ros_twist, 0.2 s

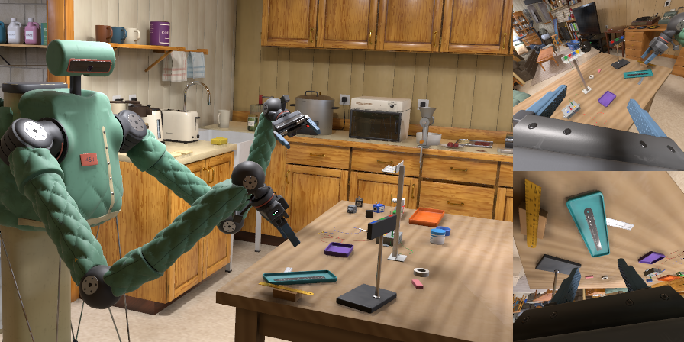R 925 -117 125, 43 41 -80, -69 72 0, 68. L 749 360 336, 77 -51 -37, -63 -65 -42, 110. Camera 1576 -1649 605, -44 88 -18, 89 45 4

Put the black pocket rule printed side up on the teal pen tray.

right_twist: {linear: {x: -0.008, y: -0.007, z: 0.032}, angular: {x: 0.00, y: 0.00, z: 0.00}}
right_gripper: {position: 0.080}
left_twist: {linear: {x: 0.000, y: 0.000, z: 0.000}, angular: {x: 0.00, y: 0.00, z: 0.00}}
left_gripper: {position: 0.110}
